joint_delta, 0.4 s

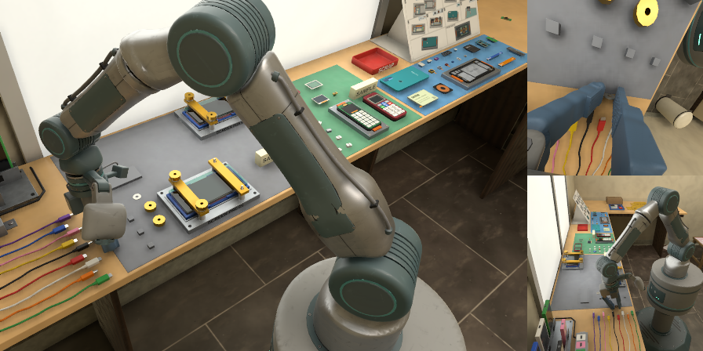R joints -6 35 101 9 57 -66, 525 84 12, -23 11 -97, -88 39 26, 18. Torso joints 38. Base. Camera 22 474 760, 30 -67 -68, -88 -47 6

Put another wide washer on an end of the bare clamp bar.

R500497500500503500496
